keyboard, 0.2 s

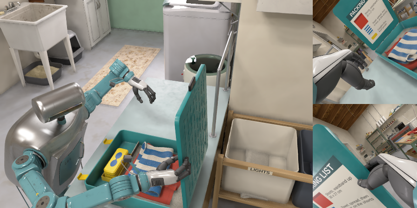R 58 750 732, 60 3 80, 80 -14 -59, 19, tips 15 30 124, 22 64 125, 4 64 125. L -84 872 1273, 29 95 -10, -83 30 47, 50, tips 15 -15 124, 21 -79 126, 4 -79 126. Base. Camera 1893, -2 57 82, 100 4 0

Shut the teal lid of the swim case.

R> a7 r1 w3 k1 l1 x1
